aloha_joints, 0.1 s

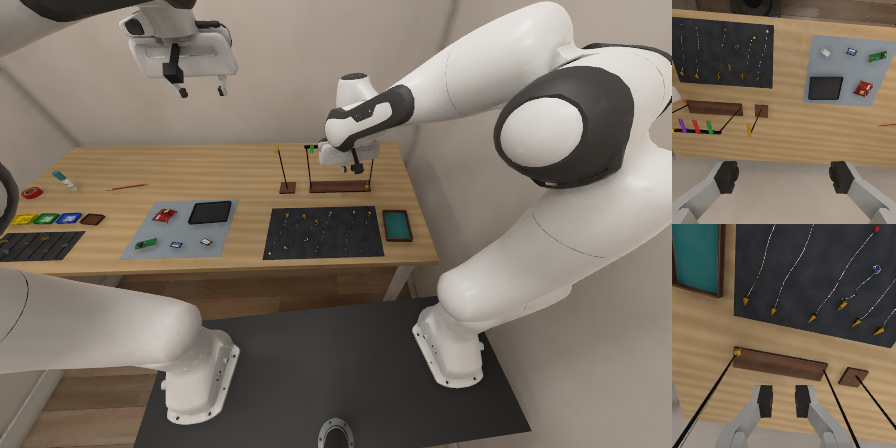R joints 6 2 21 124 -1 54 19, 543 -119 216, 0 0 -100, -15 99 0, 19. L joints 12 -12 1 101 0 91 13, 531 253 483, 0 0 -100, 0 100 0, 80. Camera -89 -8 706, 62 -7 -78, -10 -99 0
[0.204, -0.213, 0.016, 1.757, 0.007, 1.597, 0.219, 1.00, 0.099, 0.038, 0.365, 2.170, -0.016, 0.937, 0.324, 0.24]

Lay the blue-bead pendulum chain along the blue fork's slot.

[0.200, -0.215, 0.012, 1.759, 0.002, 1.597, 0.212, 1.00, 0.138, 0.061, 0.401, 2.220, -0.030, 0.866, 0.321, 0.24]
